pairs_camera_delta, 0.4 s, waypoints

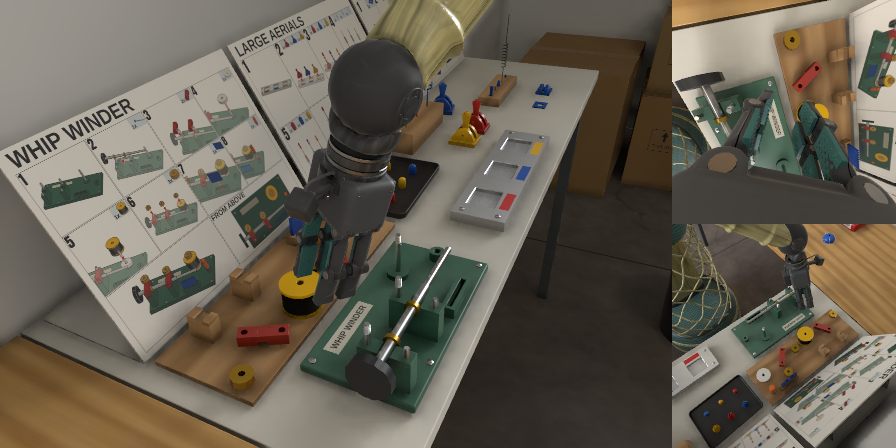R -11 57 668, -21 79 58, -50 -60 63, 36. Camera 537, -5 -84 -55

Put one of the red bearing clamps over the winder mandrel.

position x=-75 y=+6 z=+24 rotation rx=-9.1 ry=+21.1 rz=+15.0
